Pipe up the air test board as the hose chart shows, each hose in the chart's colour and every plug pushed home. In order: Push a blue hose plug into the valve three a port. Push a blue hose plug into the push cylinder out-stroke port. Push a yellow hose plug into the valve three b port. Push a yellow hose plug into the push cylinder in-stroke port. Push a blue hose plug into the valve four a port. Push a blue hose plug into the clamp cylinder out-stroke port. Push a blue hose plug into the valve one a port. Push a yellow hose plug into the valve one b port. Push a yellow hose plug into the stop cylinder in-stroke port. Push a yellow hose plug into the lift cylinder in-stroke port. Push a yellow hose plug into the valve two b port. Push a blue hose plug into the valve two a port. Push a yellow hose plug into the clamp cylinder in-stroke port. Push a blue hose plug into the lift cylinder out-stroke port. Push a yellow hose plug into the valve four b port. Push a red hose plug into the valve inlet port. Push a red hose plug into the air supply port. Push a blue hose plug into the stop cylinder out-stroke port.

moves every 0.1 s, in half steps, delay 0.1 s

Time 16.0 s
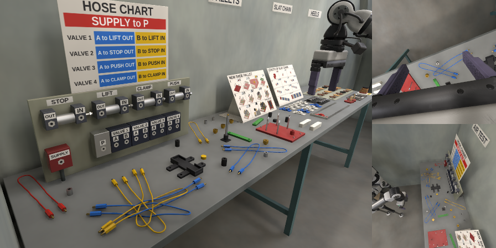C521 R611544437500600500415501447110e678523389

hold
B503498500
B511494500
B522488500
B533482499
B542477499
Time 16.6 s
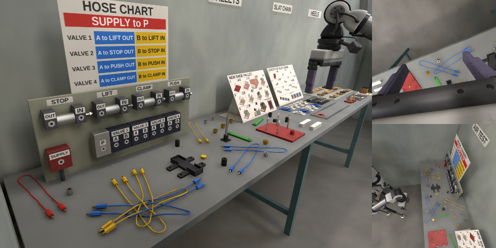C521 R611544443500600501415501447110e677523394

B549473499
B555470500
B558468500
B559467499
B557468499
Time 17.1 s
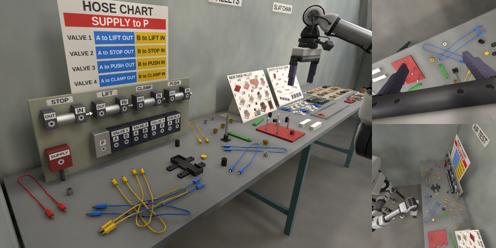C521 R609544475500600500415501447110e676523423

B553471499
B547474499
B539478499
B530483500
B519489500
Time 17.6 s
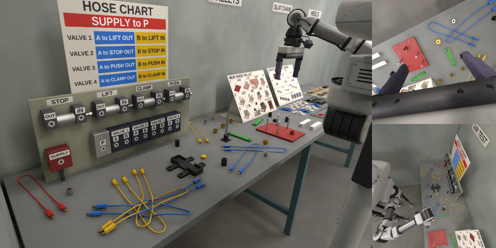C521 R608545504500600500415500447110e675523454

B508495500
hold
hold
hold
hold
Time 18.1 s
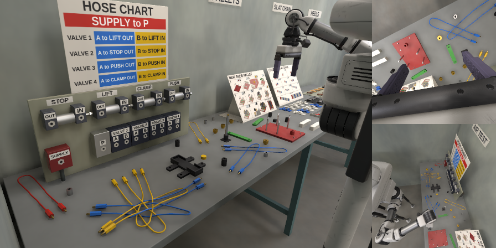C521 R608544507500600500415501447110e674523459

hold
hold
R495510496498508499460e500486492
R488522492494518500460e498470485
R477540485485532500460e493476494
R466556480482546499500
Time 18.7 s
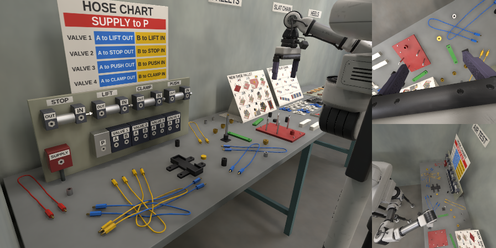C521 R607547507500600498412500452110e674520458

R458570478478556498460
R454572477475560500460
R452574477475560501460e492528523
R452574477477560502469e497532520
R452572477477562502500
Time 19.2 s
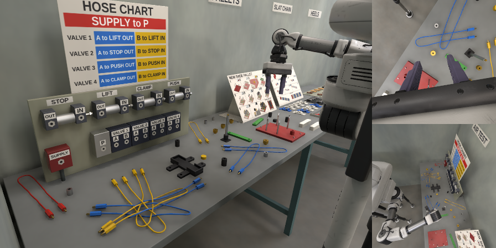C521 R596564502495598479400495500044e671522462

R451570476476562504500
R448572478478562506500
R446572479479562509500
R445570481480562511500
R445570481482562514500
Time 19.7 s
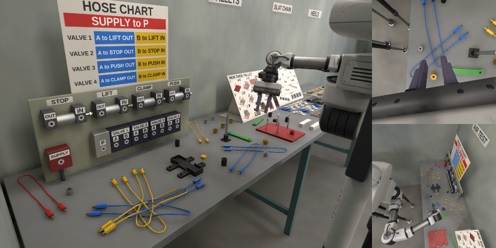C521 R582583496476591467416497554027e672530465

R445570483485562517500e525536486
R444568485487562519500
R447568488488562520500
R451568489488562520500
R458568493492558521500
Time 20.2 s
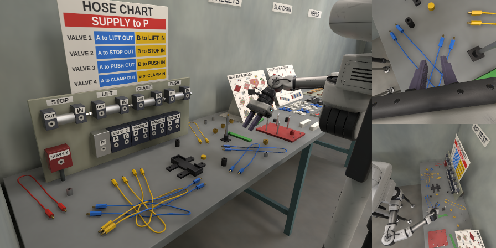C521 R568602491446581477458499591027e678540463

R464564496495554519500
R476548498498540516500
R487530501499526510500
R496514501501514504500
hold
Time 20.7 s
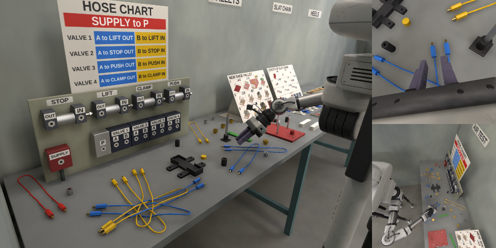C521 R559616490430571498498501600027e679542461

hold
hold
R488508499500498500500
R474516495501498498500
R464526494501498498500
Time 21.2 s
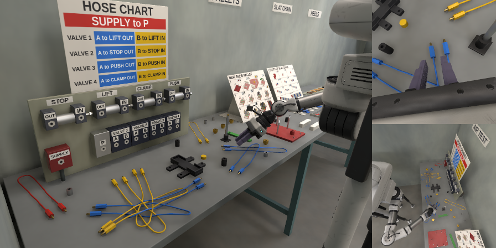C521 R558617490429571500500500600027e678541462

R462528496502498499500
R468528497
R477524500
R487514501
hold
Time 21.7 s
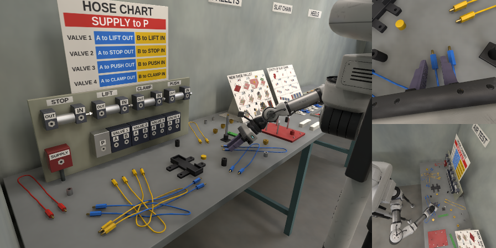C521 R550624489430571499499499600027e668538472

hold
R500500500500500500473
R500500500
hold
hold
hold
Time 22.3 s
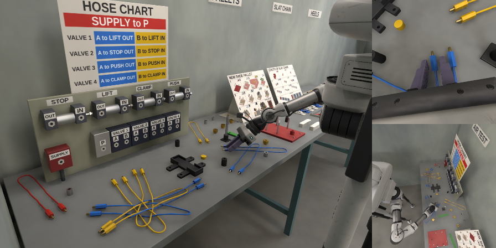C521 R549625489430571500499499600016e667538472

hold
hold
hold
R502486499
R502468501
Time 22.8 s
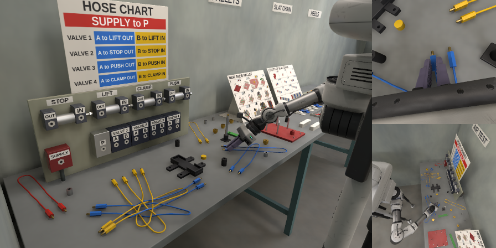C521 R549624489430571500499499600011e667538472

R490446499500508500500
R471436498500516500500e471426500
R456442494498520499500e464446509
R448458494498520499500e478506519
R445464496500522500500e487544525
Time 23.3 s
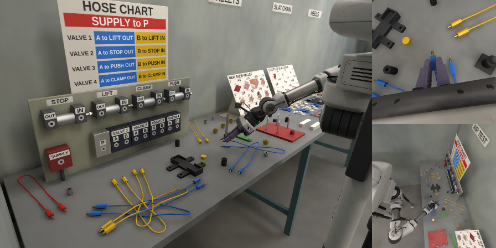C521 R544612489431572506508500600011e663527472

R437462495500528500500e472558536
R417454492500536500500e442558553
R398454485500542500500e403548567
R390460478500542500500e368534568
R388472470500540500500e343522559
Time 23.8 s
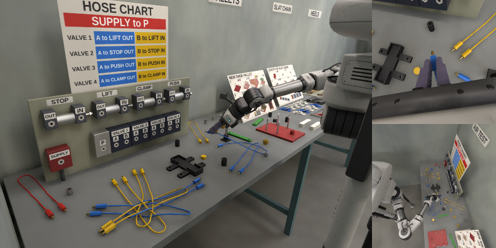C521 R525601487435572525535500594011e650539483

R390484462502538501500e328516545
R392494456502536501500e320494524
R390502454500532500500e321486503
R394508457500530500500e331498487
R405514470500526500500e357510478
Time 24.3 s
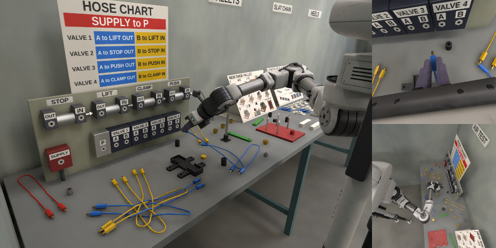C521 R496597477446571545564500577011e606540493

R420524489500518500500
R441534513
R459538528499502502500
R473532530
R484520521
